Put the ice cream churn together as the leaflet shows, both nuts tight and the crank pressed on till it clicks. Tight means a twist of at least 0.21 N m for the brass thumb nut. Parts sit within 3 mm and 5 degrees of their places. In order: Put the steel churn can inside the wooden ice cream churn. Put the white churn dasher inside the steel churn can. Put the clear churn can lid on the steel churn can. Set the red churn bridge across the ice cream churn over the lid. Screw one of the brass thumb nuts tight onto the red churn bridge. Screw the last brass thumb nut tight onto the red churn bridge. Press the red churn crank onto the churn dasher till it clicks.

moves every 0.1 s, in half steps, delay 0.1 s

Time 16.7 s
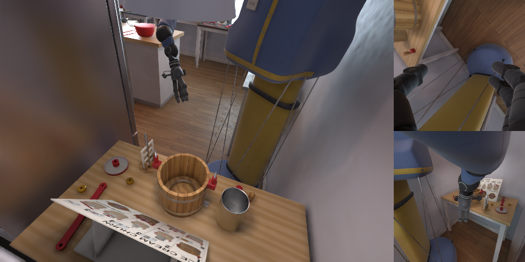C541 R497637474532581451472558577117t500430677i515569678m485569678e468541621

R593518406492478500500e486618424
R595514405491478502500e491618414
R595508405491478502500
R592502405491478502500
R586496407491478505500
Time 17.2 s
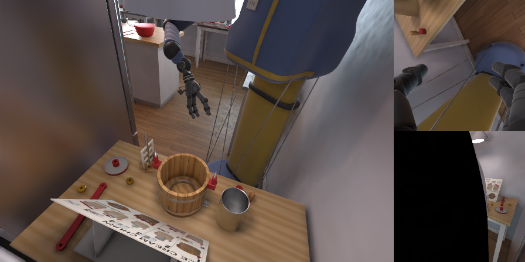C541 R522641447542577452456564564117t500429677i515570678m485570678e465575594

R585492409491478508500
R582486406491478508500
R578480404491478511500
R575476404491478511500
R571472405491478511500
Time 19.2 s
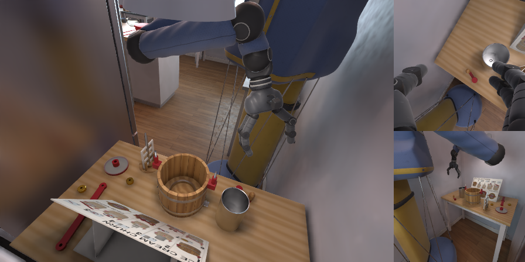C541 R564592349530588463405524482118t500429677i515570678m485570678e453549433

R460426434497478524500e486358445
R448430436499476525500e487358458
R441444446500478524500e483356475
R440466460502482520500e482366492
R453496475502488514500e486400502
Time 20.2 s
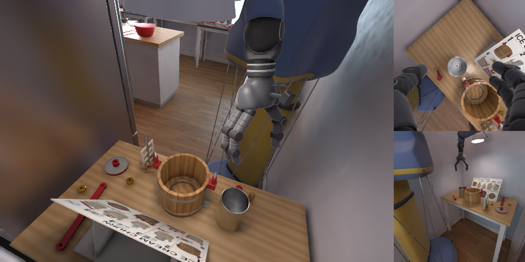C541 R545580332514594469409500459118t500429677i515570678m485570678e448500423

hold
hold
hold
R503496500
hold
R503496500
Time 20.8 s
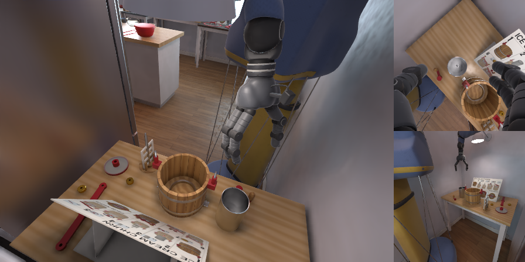C541 R545580332514594469409500459118t500429677i515570678m485570678e448500423

hold
hold
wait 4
Re497506503
R504496502
hold
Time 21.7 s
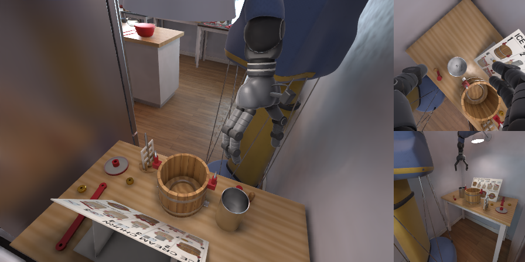C541 R545580332514594469409500459118t500429677i515570678m485570678e448500423

R503496500e497508503
Re499512501
hold
Re499508501
Re497514503
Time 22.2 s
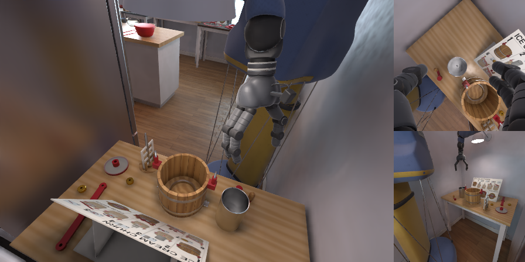C541 R545579332514594469409500459118t500429677i515570678m485570678e448502423

Re497514503
Re497512503
Re500512503
Re500512503
hold
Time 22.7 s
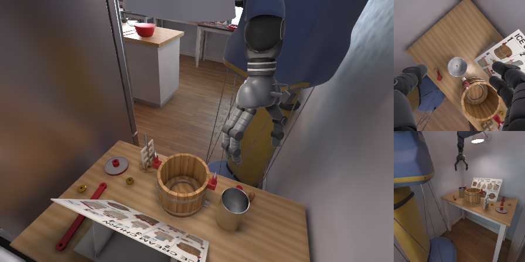C541 R545580332514594469409500459118t500429677i515570678m485570678e448504423

Re500512503
Re501518501
R503500500e500522503
Re500516503
Re500518503
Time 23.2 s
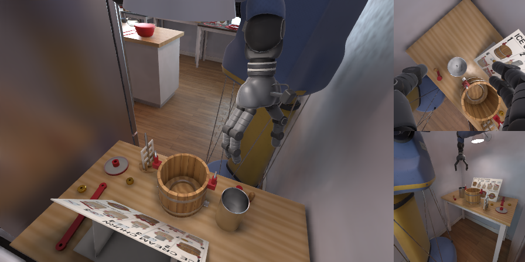C541 R545579332514594468409500459118t500429677i515570678m485570678e449507423

Re500518503
Re500516503
Re500514503
Re500516503
Re500516503
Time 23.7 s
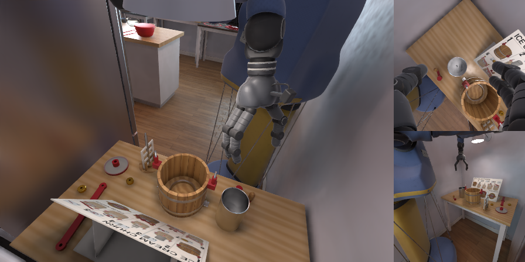C541 R545579332514594469409500459118t500429677i515570678m485570678e450511423

R503498500e500514503
Re501512504
Re501516504
Re501518504
Re501516504
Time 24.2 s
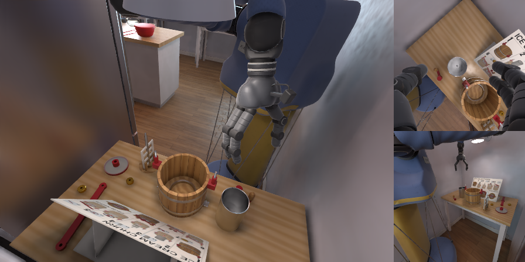C541 R545579332514594469409500459118t500429677i515570678m485570678e450514423

Re501512504
Re502508506
Re502508509
Re502510509
Re502510509
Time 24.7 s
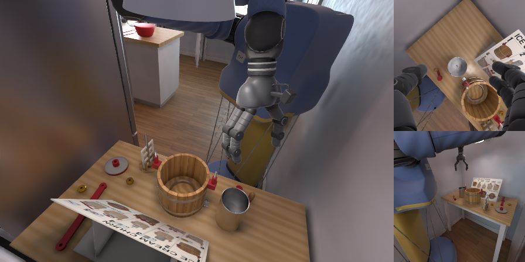C541 R545579332514594468409500459118t500429677i515570678m485570678e452516425

Re502510509
Re504510507
Re505508509
R503500500e504510510
Re504510510
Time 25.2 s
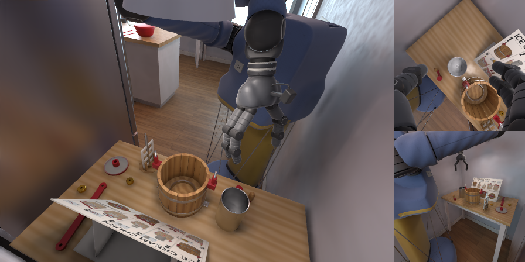C541 R545579332514594469409500459118t500429677i515570678m485570678e454518427

Re505510509
Re505510509
Re505510509
Re506508510
Re506512510
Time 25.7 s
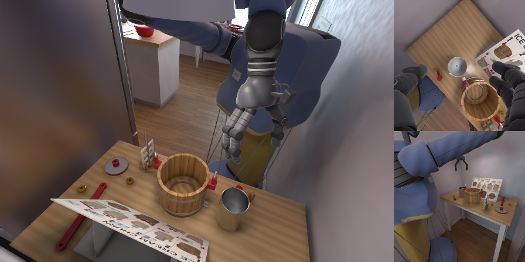C541 R545579332514594469409500459118t500429677i515570678m485570678e456520429

Re506514510
Re506512510
Re506512510
Re506510510
R503500500e505510509
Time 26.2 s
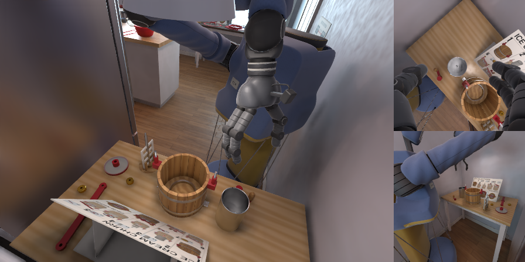C541 R545579332514594469409500459118t500429677i515570678m485570678e459522432

Re504508507
Re504510507
Re504510507
Re502508506
Re502506506
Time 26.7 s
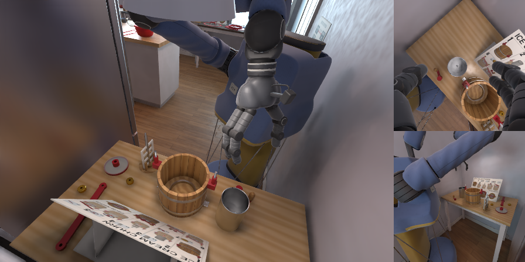C541 R545579332514594469409500459118t500429677i515570678m485570678e461523434

R503500500e501508504
Re501508504
hold
Re500506503
R503500500
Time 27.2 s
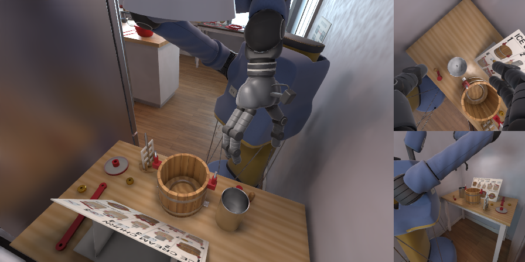C541 R545579332514594469409500459118t500429677i515570678m485570678e462524435

hold
hold
hold
hold
R503504500e499510501
R503514500e499520501
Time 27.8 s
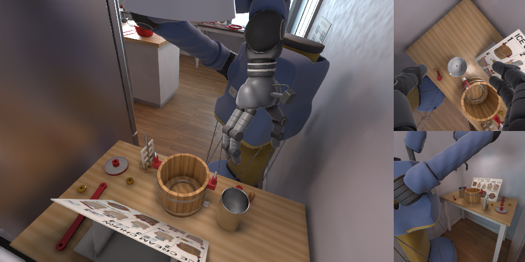C541 R545580332514594469409500459118t500429677i515570678m485570678e462525435

R503526500e497530500
R503534500e497538500
R503544500e497546500
R501550501e494552500
R501546501e494550500
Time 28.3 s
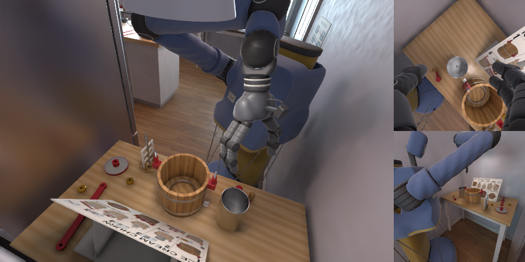C541 R545591332514594469409500459118t500429677i515570678m485570678e462535435

R503542500e497546500
R503542500e497546500
R503542500e497546500
R503542500e497546500
R503538500e497544500
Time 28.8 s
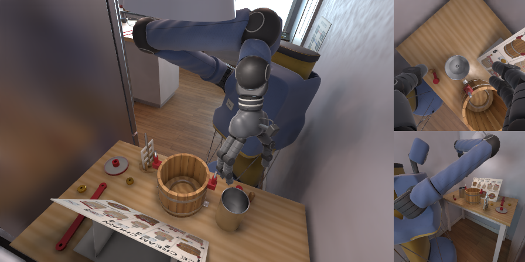C541 R545603332514594469409500459118t500429677i515570678m485570678e461547435

R503534500e499540501
R503536500e499542501
R501540501e497546500
R501540501e497546500
R503540500e497544500
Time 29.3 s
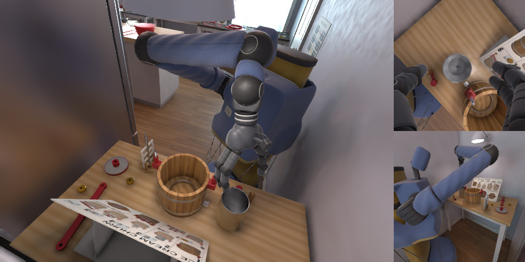C541 R545613332514594469409500459118t500429677i515570678m485570678e461556435

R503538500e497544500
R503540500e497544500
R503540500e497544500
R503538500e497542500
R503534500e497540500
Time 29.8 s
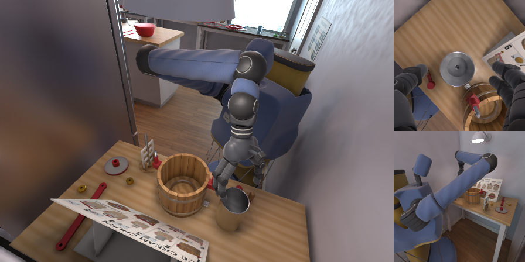C541 R545626332514594469409500459118t500429677i515570678m485570678e461570435

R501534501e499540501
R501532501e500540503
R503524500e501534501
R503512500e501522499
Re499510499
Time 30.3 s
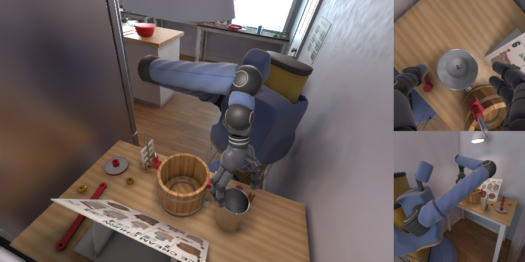C541 R545633332514594469409500459118t500429677i515570678m485570678e462578435

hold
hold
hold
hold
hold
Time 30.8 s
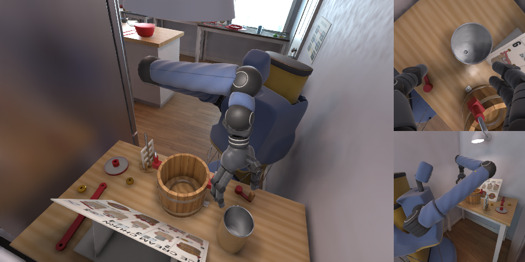C541 R545633332514594469409500459118t500429677i515570678m485570678e462578435

hold
R503500492496508504500e508478512
R505500482490516506500e520452520
R509498474487522509500e530444519
R508498466485524508500e539444514
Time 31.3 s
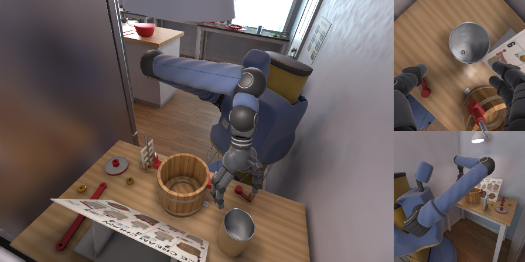C541 R545633328506592462405494469118t500429677i515570678m485570678e467569438

R508500461486528505500e542450508
R507500456489530499500e544456501
R507500454495530494500e546466494
R505498455499528490500e542474490
R503498465502522487500e529484490
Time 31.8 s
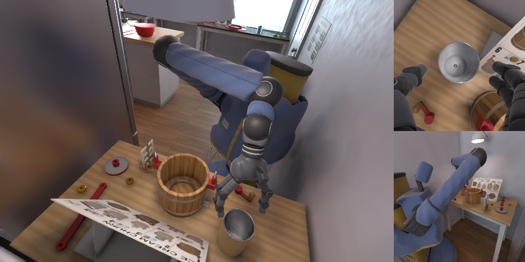C541 R547634316497590456400495496118t500429677i515570678m485570678e480557437

R501498475503516489500e519492491
R502498487e509500495
Re499502499
hold
R501498501500500500500
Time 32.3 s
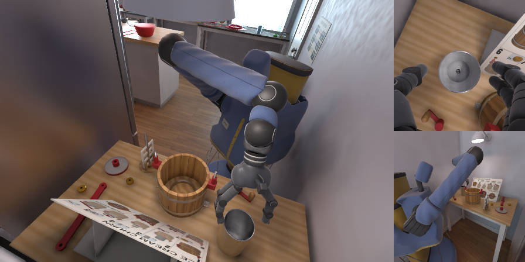C541 R547634312498591458400500503118t500429677i515570678m485570678e483556436

hold
R500504500
R500508500
R500508500
R500508500
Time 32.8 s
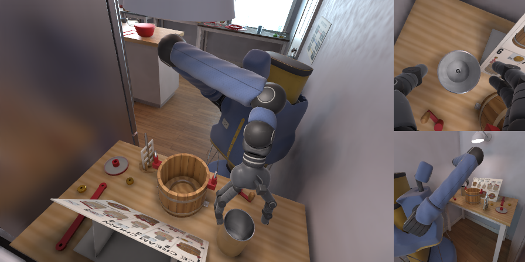C541 R546635312498591458400500503118t500429677i515570678m485570678e483557435

R500508500499500499500
R500510500
R500510500
R501508499
R503508500
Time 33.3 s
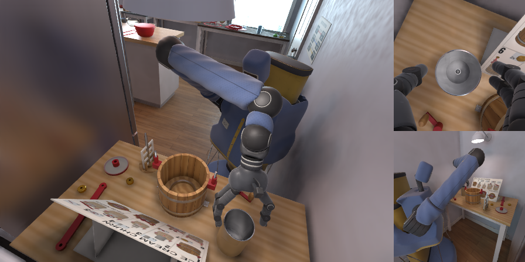C541 R546638312499591458400501503118t500429677i515570678m485570678e481558434

R501510501
R501510501
R501510501
R503510500
R503510500
